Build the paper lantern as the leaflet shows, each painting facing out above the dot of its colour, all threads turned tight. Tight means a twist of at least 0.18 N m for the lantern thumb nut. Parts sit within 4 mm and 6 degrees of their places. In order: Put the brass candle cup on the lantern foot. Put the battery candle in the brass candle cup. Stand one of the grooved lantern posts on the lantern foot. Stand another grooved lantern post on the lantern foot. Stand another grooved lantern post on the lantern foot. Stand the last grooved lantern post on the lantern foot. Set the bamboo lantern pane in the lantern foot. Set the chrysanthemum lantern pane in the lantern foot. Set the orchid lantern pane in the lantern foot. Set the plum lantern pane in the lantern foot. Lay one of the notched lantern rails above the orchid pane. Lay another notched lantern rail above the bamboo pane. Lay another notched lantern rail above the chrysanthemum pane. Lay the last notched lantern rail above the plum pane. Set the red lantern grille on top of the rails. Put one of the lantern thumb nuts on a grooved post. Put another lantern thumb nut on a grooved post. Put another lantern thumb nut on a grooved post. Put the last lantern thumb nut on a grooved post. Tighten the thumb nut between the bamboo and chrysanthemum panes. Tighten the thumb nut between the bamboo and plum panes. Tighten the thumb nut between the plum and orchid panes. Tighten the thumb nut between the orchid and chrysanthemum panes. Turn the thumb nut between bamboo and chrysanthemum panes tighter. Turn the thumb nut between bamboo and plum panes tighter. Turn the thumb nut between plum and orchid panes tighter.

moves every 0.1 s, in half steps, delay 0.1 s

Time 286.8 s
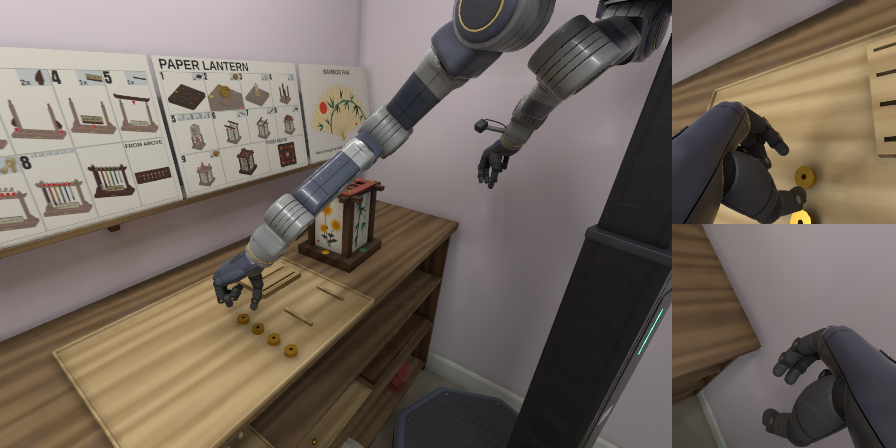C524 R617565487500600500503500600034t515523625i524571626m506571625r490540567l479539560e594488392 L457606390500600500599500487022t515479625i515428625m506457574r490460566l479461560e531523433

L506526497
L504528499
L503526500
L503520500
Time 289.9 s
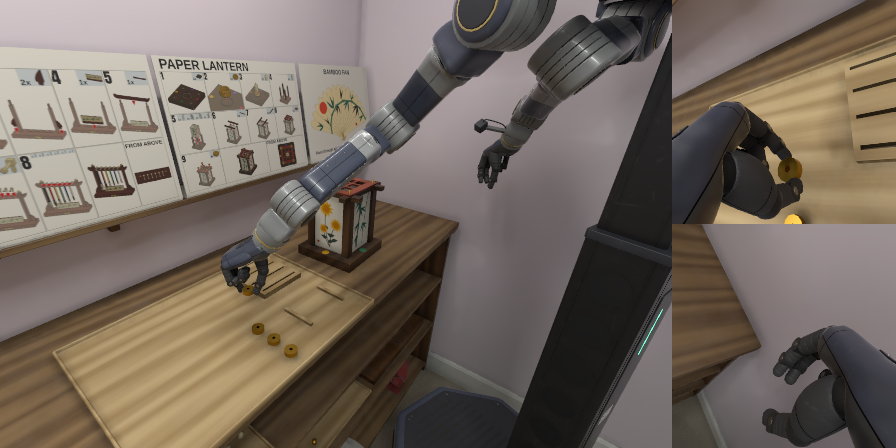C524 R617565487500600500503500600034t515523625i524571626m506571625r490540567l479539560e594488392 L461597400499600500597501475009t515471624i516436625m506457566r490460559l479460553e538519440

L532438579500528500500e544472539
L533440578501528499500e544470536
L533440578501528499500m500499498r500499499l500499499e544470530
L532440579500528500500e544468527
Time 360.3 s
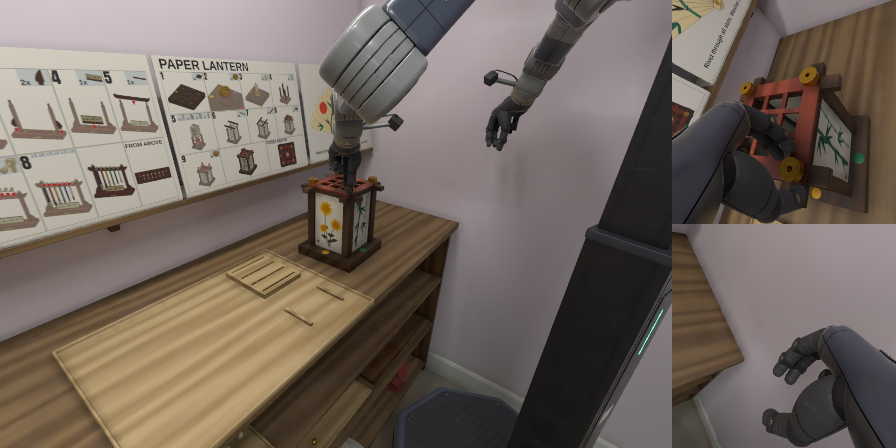C524 R617538487500600500503500600034t515523625i524571626m506571625r490540567l479539560e594461392 L514561453500600500501500400034t515478625i524429625m507429626r490459566l478460559e514494351

hold
hold
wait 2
Lt500494500i500505500m500506500
hold
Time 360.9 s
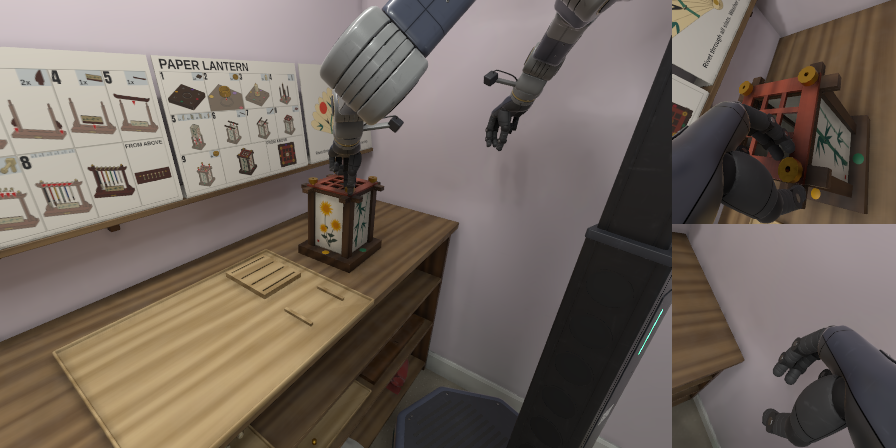C524 R617538487500600500503500600034t515523625i524571626m506571625r490540567l479539560e594461392 L514561453500600500501500400034t515478625i524429625m507429626r490459566l478460559e514494351

Lt500494500i500505500m500506500
Lt500495500i500505500m500506500
Lt500495500i500505500m500506500
Lt500501500i500505500m500501499
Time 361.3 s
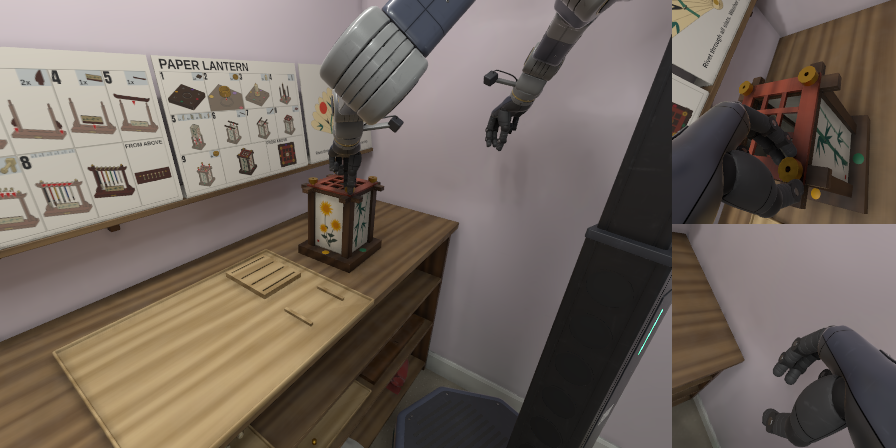C524 R617538487500600500503500600034t515523625i524571626m506571625r490540567l479539560e594461392 L514561453500600500501500400021t515472625i524435626m507435626r490459566l478460559e514494351

Lt500497499i500501500m500503499
Lt501489497i499503499m499506498r500500499
Lt502481495i499506498m499509497r500500497l501500497
Lt501483495
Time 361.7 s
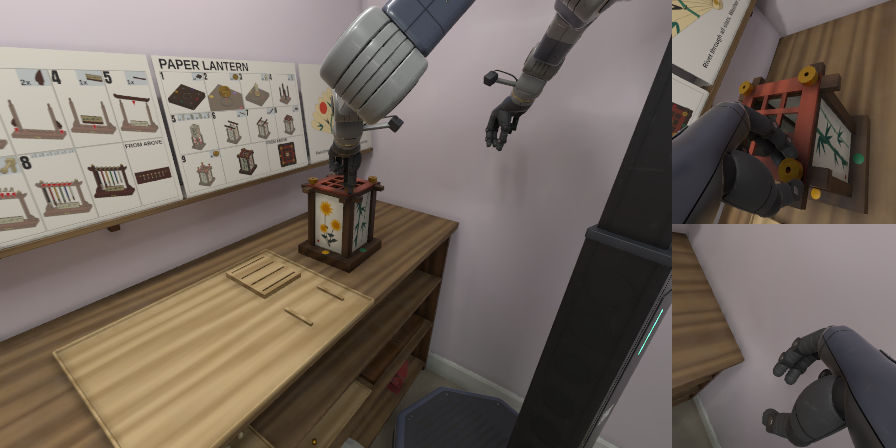C524 R617538487500600500503500600034t515523625i524571626m506571625r490540567l479539560e594461392 L514561453500600500501500400018t515471625i524438626m506437626r490459566l478460559e514494351

L504498499500508500500m500509496r500500497
L504498499500524500500i499507497r500500497l501499498
L503500500500542500500r500500497l501499498
L501500499500558500500r500500497l500500498
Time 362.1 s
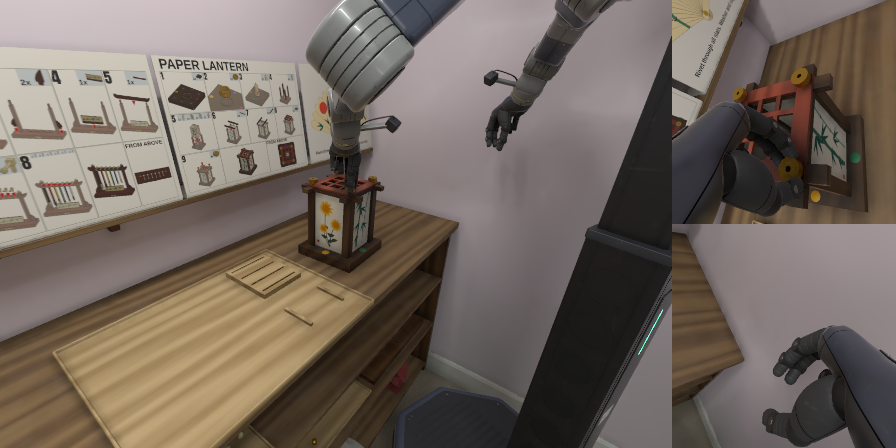C524 R617538487500600500503500600034t515523625i524571626m506571625r490540567l479539560e594461392 L514561453500600499489499401017t516470624i524438625m506437626r490460562l479460555e510491352

L500498500500566500500t500483495r500500497l500500498e450458543
L501498501500574500500t500481494i498508498m500510496l500500498
L506498500501586499500t500480494i498509498m500511496r500499497l500499498
L504498499501594499500t500479493i498509497
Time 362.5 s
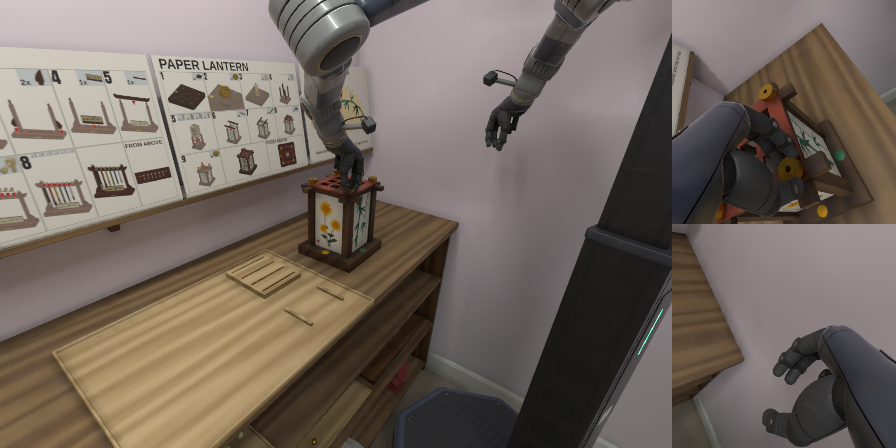C524 R617538487500600500503500600034t515523625i524571626m506571625r490540567l479539560e594461392 L513561453499600499440499420017t516470624i524438625m507437626r490460558l479460553e499481361

L504498499501596499500l500499499e476494590
L503498500500598500500m499512495r499499499l500499499
L503498500500598500500t500482494i499507498m499510496
L503498500500598500500t500484495m499509496r499499499e490480607
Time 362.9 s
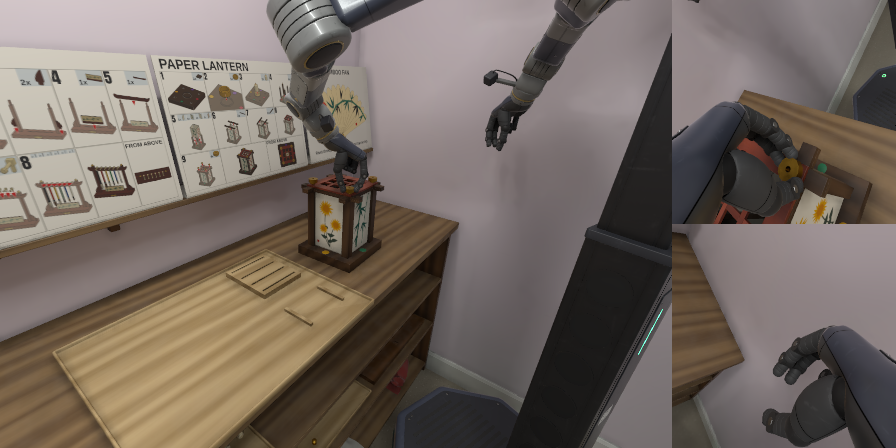C524 R617538487500600500503500600034t515523625i524571626m506571625r490540567l479539560e594461392 L513561453500600500402500480017t516470625i524438625m507437626r490458556l478458551e494481379

L504498499500598500500t500482495m499510496r500499499
L504498499500596500500t500480493i498509497m499511495
L504498499500596500500t500479493m500512495e512478590
L501498499500598503500
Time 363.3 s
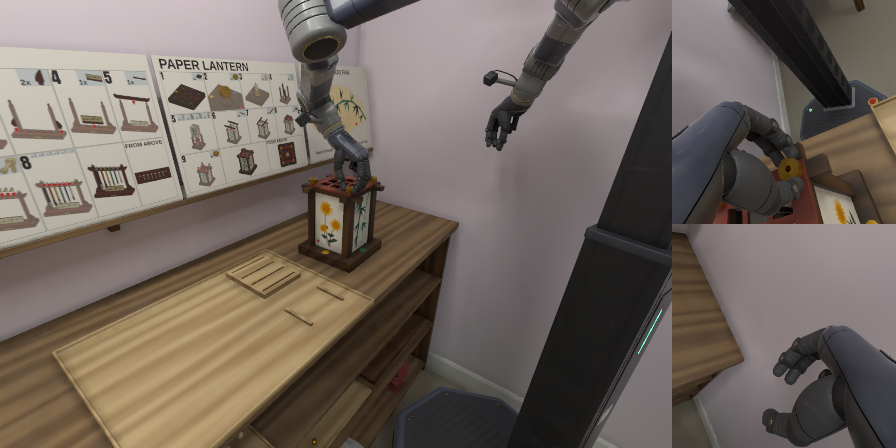C524 R617538487500600500503500600034t515523625i524571626m506571625r490540567l479539560e594461392 L514561453501600500414501551017t516469624i524438625m506437626r490457556l478458551e494477400

L501498499500598503500i498510497
L503496500500570500500e512484549
L503498500499530499500
L501498499t499482494i499508497m499510495
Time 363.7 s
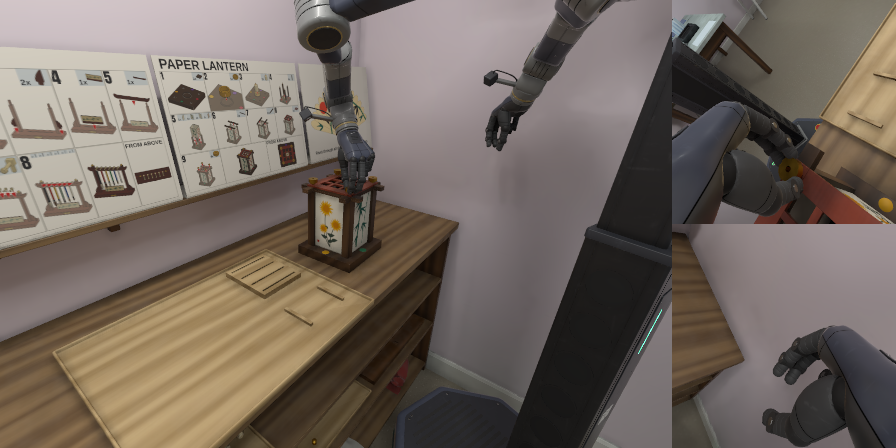C524 R617538487500600500503500600034t515523625i524571626m506571625r490540567l479539560e594460392 L514561453500600500458500591017t516470624i524438625m507437626r490457556l478458551e497473415

Lt499485496i499507498m499509497
L503498497501500501500
Li499506498
L503498500t499486495
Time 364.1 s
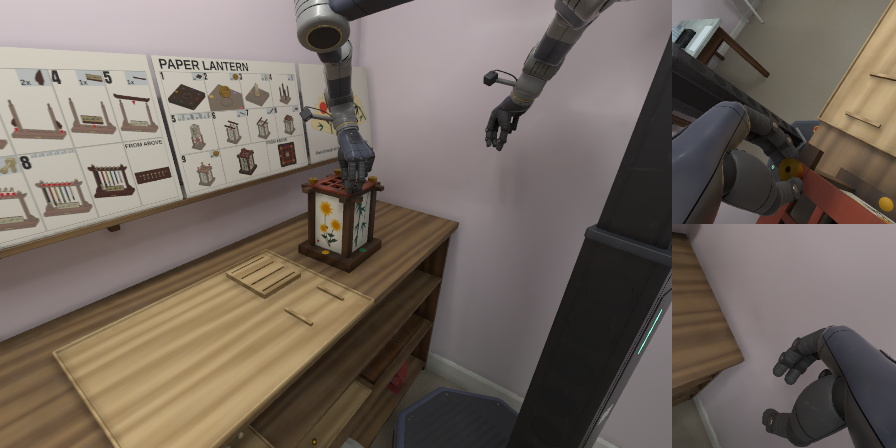C524 R617538487500600500503500600034t515523625i524571626m506571625r490540567l479539560e594460392 L514561453500600500458500591017t515470625i524438625m506437626r490457556l478458551e497472415

Lt500493498i500503499m500504498
L503498500500498500500t500501500i500499500m500499500
L503498500500490500500t500501500i500498500m500498500
L503498497500480500500t500503500i500497500m500497500
